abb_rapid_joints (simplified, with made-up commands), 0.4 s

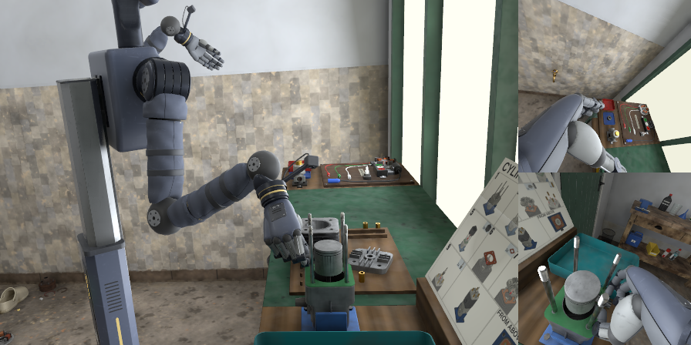R joints -11 6 61 122 -13 -88 70, 193 -634 155, 30 -20 -93, -54 -84 0, 13, tips 18 27 107, 17 66 107, 7 43 69, -10 40 59, -22 40 54. L joints 42 80 1 125 74 -91 123, 479 371 555, 64 -54 -54, -44 -84 32, 96, tips 15 12 123, 21 -106 124, 4 -106 125, -13 -107 122, -28 -104 102. Torso joints 862. Base. Camera -273 -1347 576, 45 86 -26, 88 -48 -7
T_ROB_R: MoveAbsJ [-11.2,5.7,61.0,121.8,-13.4,-87.8,70.1], v10, fine, tool0;
T_ROB_R: g_MoveTo 13.0;
T_ROB_R: Set_thumb [17.7,26.8,106.8];
T_ROB_R: Set_index [17.4,66.4,107.3];
T_ROB_R: Set_middle [6.5,43.2,69.1];
T_ROB_R: Set_ring [-10.0,40.0,59.4];
T_ROB_R: Set_little [-21.8,39.6,53.6];
T_ROB_L: MoveAbsJ [41.5,80.1,0.9,125.5,73.6,-90.9,122.5], v10, fine, tool0;
T_ROB_L: g_MoveTo 96.0;
T_ROB_L: Set_thumb [15.0,12.0,123.1];
T_ROB_L: Set_index [21.1,-105.6,124.2];
T_ROB_L: Set_middle [3.9,-106.2,125.3];
T_ROB_L: Set_ring [-12.6,-106.9,121.5];
T_ROB_L: Set_little [-28.2,-104.4,102.2];
Set_torso [862.1];
Set_base [0.0,0.0,0.0];

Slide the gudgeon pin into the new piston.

T_ROB_R: MoveAbsJ [-13.9,2.6,63.2,126.2,-11.5,-88.0,68.9], v80, fine, tool0;
T_ROB_R: g_MoveTo 12.9;
T_ROB_R: Set_thumb [17.4,27.1,106.7];
T_ROB_R: Set_index [17.2,66.5,107.0];
T_ROB_R: Set_middle [6.5,43.2,73.6];
T_ROB_R: Set_ring [-10.0,40.0,63.1];
T_ROB_R: Set_little [-21.1,38.8,59.6];
T_ROB_L: MoveAbsJ [41.4,80.1,1.0,125.5,73.6,-90.8,122.5], v10, fine, tool0;
